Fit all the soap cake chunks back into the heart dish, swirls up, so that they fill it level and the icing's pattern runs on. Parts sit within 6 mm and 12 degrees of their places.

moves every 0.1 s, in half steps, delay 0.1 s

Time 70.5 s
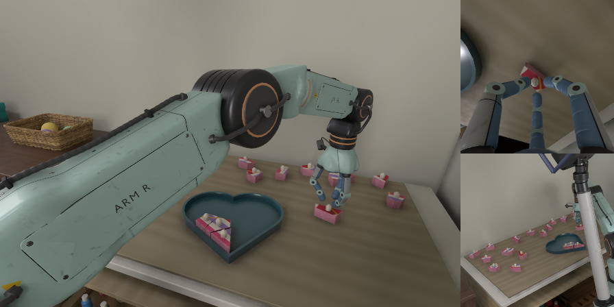C524 R568595397501600501595499470025t500479647i518510647m482510647e502522339

R493514491498500502500
R495518493
R498522498500500500500t500501499i499499499m502499499
R500522500t500505498i494496497m506496497
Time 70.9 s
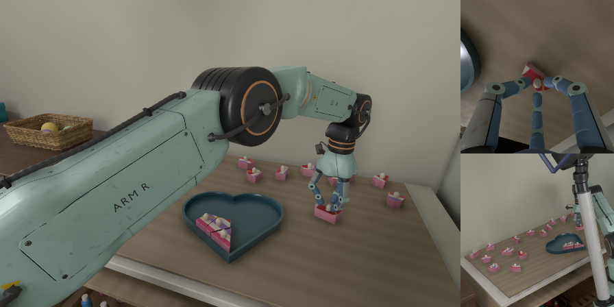C524 R567598395500600500595500470025t500479647i518510647m482510647e502521339

R500518500t500501500i499500500m501499500
R500512500t500505498i494497497m506497497
Rt500508496i489494494m511494494
Rt500510496i486492493m514492493
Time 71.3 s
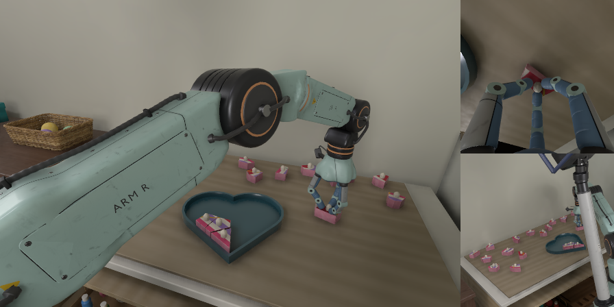C524 R567601395500600501595500470015t500484645i513508645m487508645e502521339

Rt500510496i486492492m514492492
Rt500514492i479489486m521489486
Rt500515492i478488485m522488485
Ri478488484
hold
Rt500514492
hold
R500500500
R492486499500504500500
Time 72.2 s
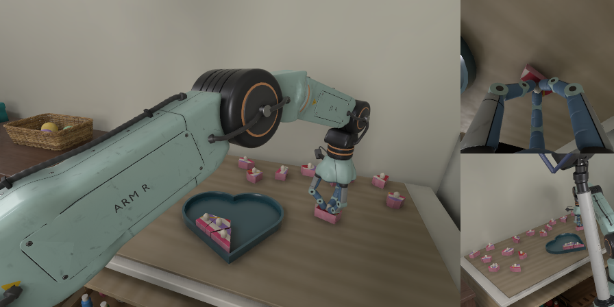C524 R567601395500600501595500470008t500488643i511505643m489505643e502521339

R476468499500512500500
R440464496500528500500
R406470494500544500500
R388478492500554500500
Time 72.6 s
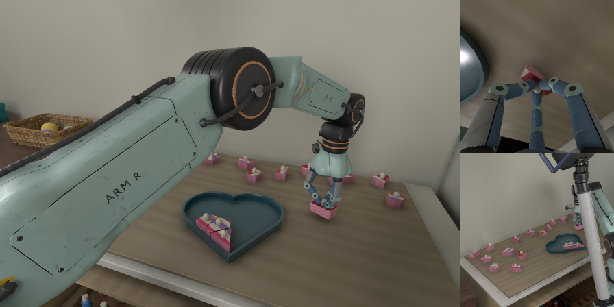C524 R561596395500600501592500460008t500488643i511505643m489505643e497512338

R382484491500556500500
R384492492500556500500
R386498494500556502500
R386500494500556502500
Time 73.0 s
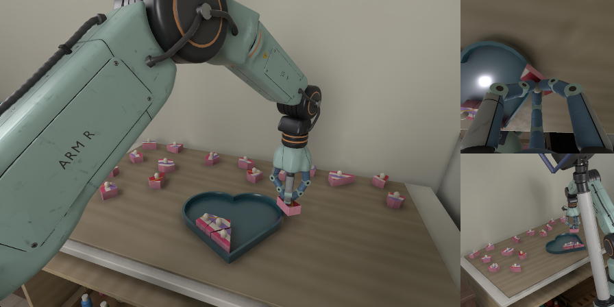C524 R533593393502600501563500423008t500488643i511505643m489505643e478490334

R384496493500556502500t500515491i478489484m522490484
R396490493500550502500
R408486493500544502500
R434490496500534502500
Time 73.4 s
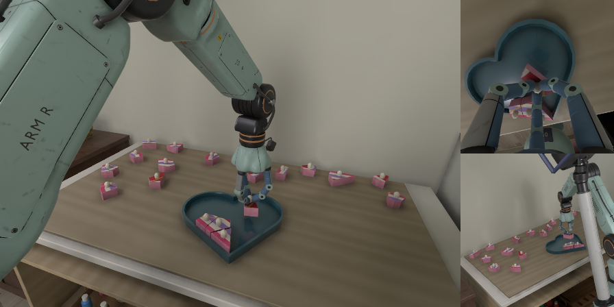C524 R511592391502600501532501405008t500488643i511506643m489505643e468483330

R456498498500522502500
R478502499500510502500
R494504499500504500500
hold
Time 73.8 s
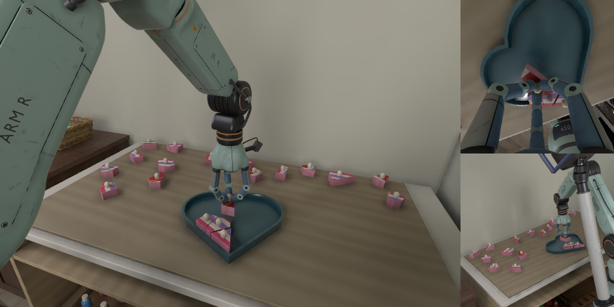C524 R500591391501600501514501401008t500488643i511506643m489506643e463479328

hold
hold
R498504498500502502500
R495508495498502504500
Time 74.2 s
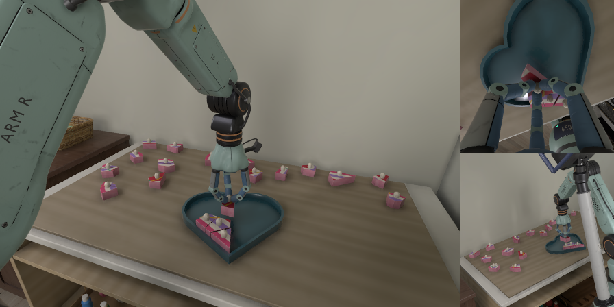C524 R500592391501600501514501401008t500488643i511506643m489506643e463479328

R497512496498502504500
R498516498
R500520500
R500522500
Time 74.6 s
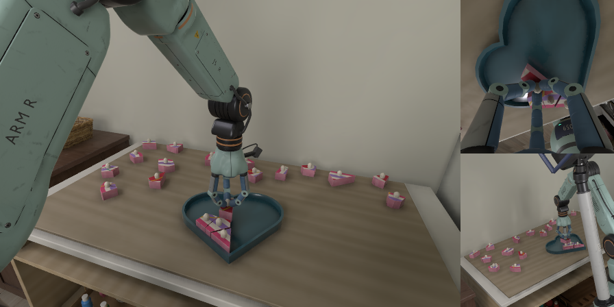C524 R500595390499600500512500401008t500488643i511506643m489506643e464481330

R498522498
R497518496
R496510498
R496506498i478490485
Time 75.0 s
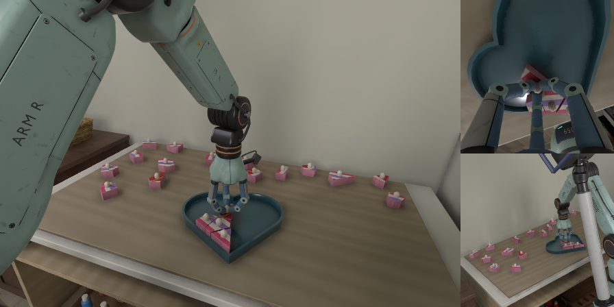C524 R499599389499600500512500401008t500488643i511506643m489506643e465482331

R498504498
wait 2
Rt500507496i488494493m512495493
Rt500501500i499500500m501500500
Rt500498500i502501500m498501500
Rt500496500i503502500m497502500
Rt500488501i510506501m490506501
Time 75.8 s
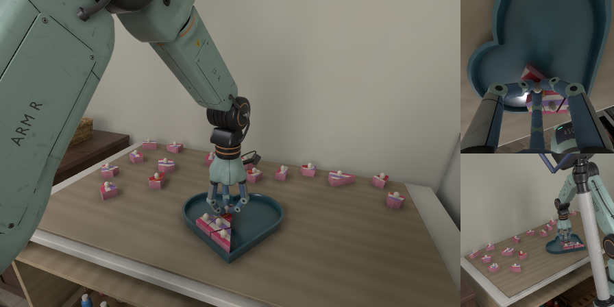C524 R499599389500600500512500401011t500487643i512506644m488506644e465482331

Rt500481503i516510503m484510503
Rt500478503i518511503m482511503
Rt500481503i512508502m483510503
Rt500485503i503502501m486509503
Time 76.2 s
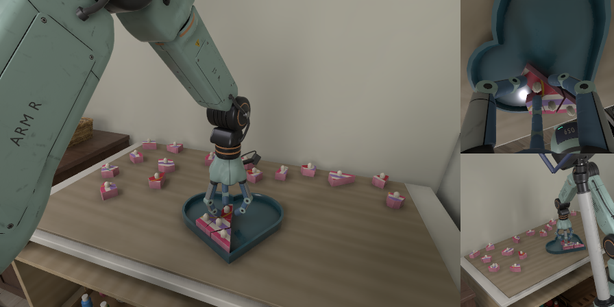C524 R499599389499600501512501401049t500467645i529517646m474515645e465481330

Rt500495502i499499501m493505502
Rt500507499i493496498m505498500
Rt500511498i492495497m507496499
Rt500508498i495497498
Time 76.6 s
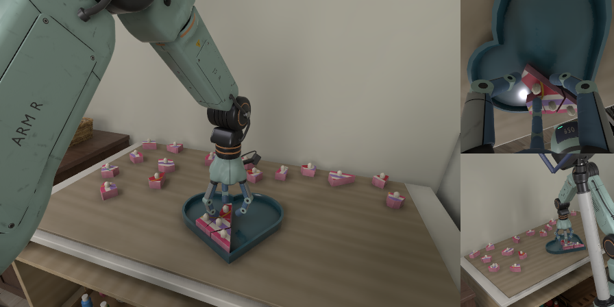C524 R499599389499600500512500401047t500464646i526515646m474515645e465482331

R500506500t500506499i496498499m505496500
Rt500505499i496498499m505496499
Rt500506499i495497499m505496499
R500494498t500506499m505497499
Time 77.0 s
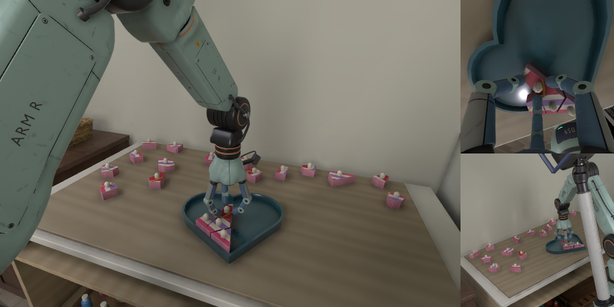C524 R499599389499600500512501401035t500470645i520512644m480512644e465482331

R500474498t500506499i496498499m504497499
R513464508502494496500t500507498i494496498m507496498
R538472521507486491500t500508498i492496497m508496497
R564482536512478483500t500498503i503502504m496502504
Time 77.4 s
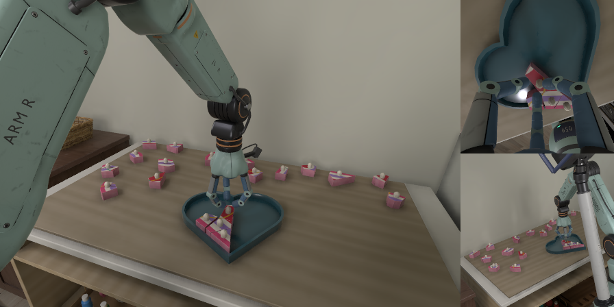C524 R501594390501600502516502401020t500478643i515508642m487508642e464480329

R585492549517470478500t500505504i498499505m502499505
R594498556517466474500t500506503i497498505m502499505
R596500556518464472500t500511500i498499501m502499501
R598500557518464472500t500506500i496497500m503498500
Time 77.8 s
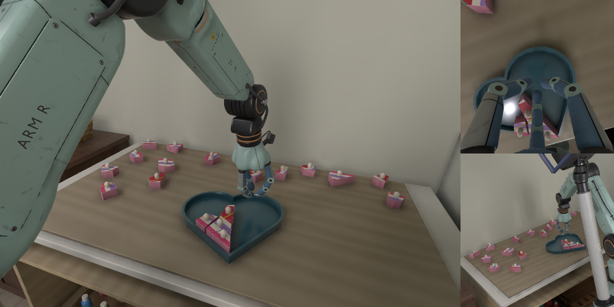C524 R520592402515598515538508408013t500484647i512507647m488507647e468483331

R598500557516466470500t500505498i492495496m508496496
R596502556514468468500t500511493i482489489m518490489
R596502556514468466500t500504499i495498498m504498498
R598502557512468465500t500507497i492496495m507496495
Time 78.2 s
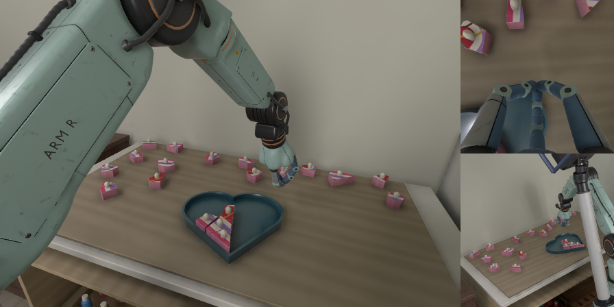C524 R541592415530590531562506422000t500492644i506502644m494503644e475490335

R598502557511468463500t500502500i498500499m501500500
R600502557509470461500t500497501i503502502m497502502
R597502559507472461500
R598502557507474459500t500498501
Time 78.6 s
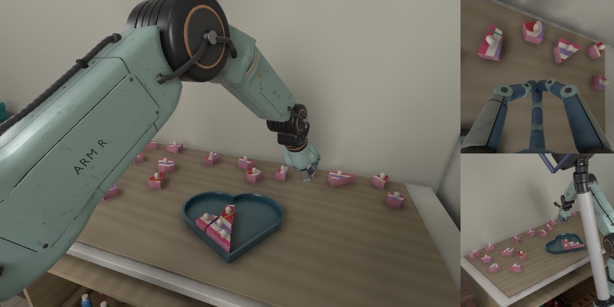C524 R565592429545576547580489440003t500490646i508504646m492505646e486504342

R598502557507476459500m499501501
R596504556505476458500
R592506554503478458500
R581506546503484462500
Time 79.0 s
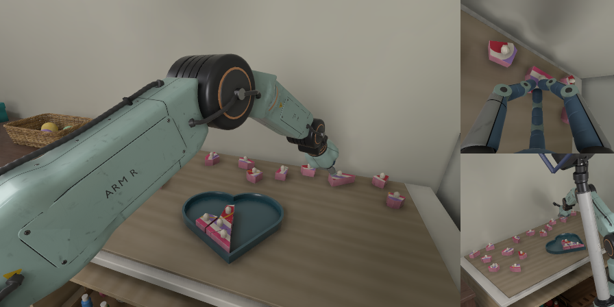C524 R583592440555562557583470453005t500489646i509505646m491506646e493518345

R562508536502488470500
R539508523502492480500
R519504510503496490500
R507502505501498494500
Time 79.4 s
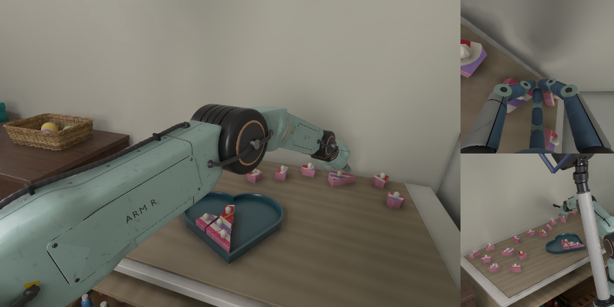C524 R595593447560550562579455459005t500489646i509505646m491506647e499536348

hold
hold
hold
R500502500
R502508500500500498500
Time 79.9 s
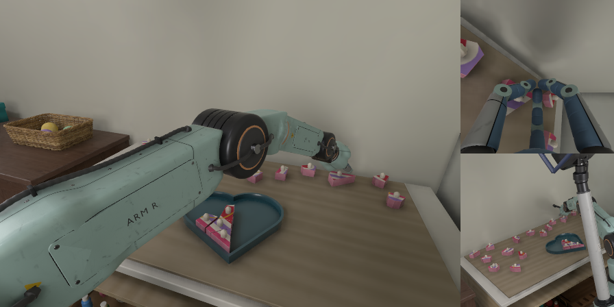C524 R595593448561549562579454459005t500489646i509505646m491506647e500538348

R504520502
R503530504
R502528502
R498518500
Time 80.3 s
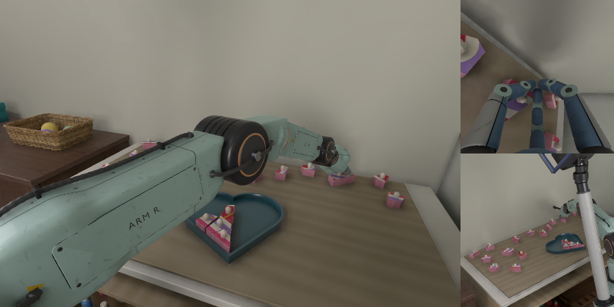C524 R596598448561549562578453459005t500489646i509505646m491506647e500543349

R491508491491500507500
R482502482482502516500
R470498468475502523500
R459498459468502526500
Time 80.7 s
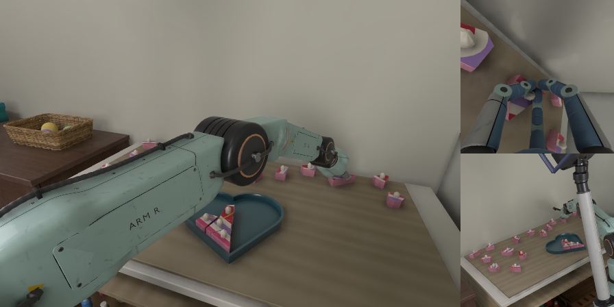C524 R594600446559556558581455462005t500489646i509505646m491506647e500541348

R454496452466502528500
R454498450466502530500t500498501
R454498450468502530500
R452500448472502531500
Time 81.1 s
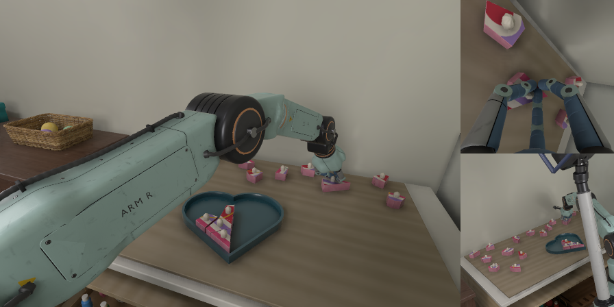C524 R583600434544581539589465471005t500490646i509505646m491506647e498530347

R452502448476500531500t500498501
R452502448476500531500
R454502448476500531500
R452502448476500529500
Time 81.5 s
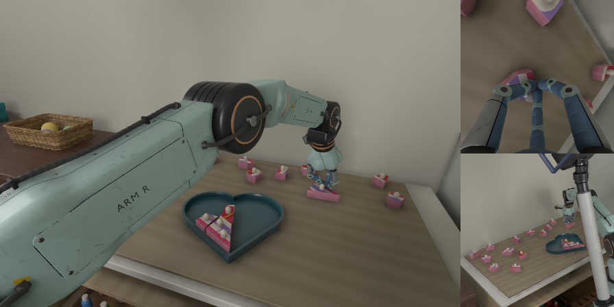C524 R574600424528593525595479475005t500490646i509505646m491506647e498527346

R454502450479500526500t500498501
R456502452479500522500
R465502461482500518500
R475500475486500514500t500492501i505503500m495503500
